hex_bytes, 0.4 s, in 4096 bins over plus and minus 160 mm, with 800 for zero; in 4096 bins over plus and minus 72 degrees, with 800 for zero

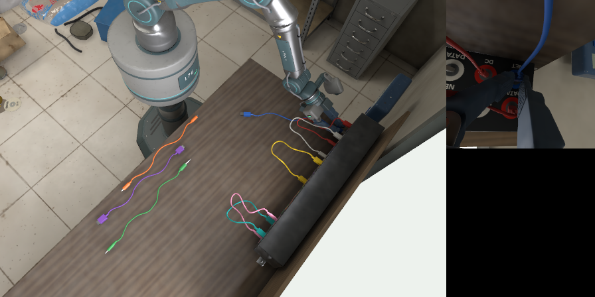R 445 1010 512, 72 51 -46, 60 -13 79, 13. Base. Camera 1067, 1 92 38, 100 -1 0

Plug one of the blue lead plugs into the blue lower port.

7F27F88288097FE7FEFFF800800800
